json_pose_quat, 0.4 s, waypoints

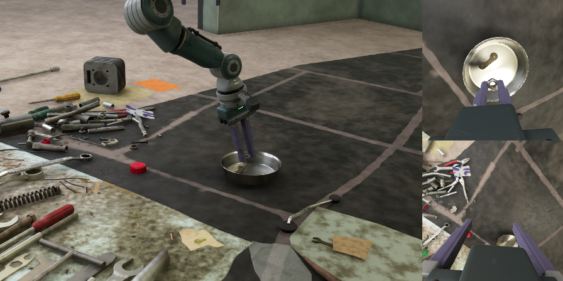R 345 51 386, 0 0 -100, 0 -100 0, 80. L 30 -66 72, 6 -26 -96, 58 -78 24, 18. Camera -1267 44 624, 93 -2 -37, -1 -100 2
{"right": {"position": [0.345, 0.051, 0.386], "rotation": [0.000, -1.000, 0.000, 0.000], "gripper": 0.080}, "left": {"position": [0.030, -0.066, 0.072], "rotation": [0.133, 0.943, 0.304, -0.011], "gripper": 0.018}}

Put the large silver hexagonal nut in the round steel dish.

{"right": {"position": [0.345, 0.052, 0.386]}, "left": {"position": [0.030, -0.066, 0.049], "rotation": [0.133, 0.943, 0.304, -0.012], "gripper": 0.000}}
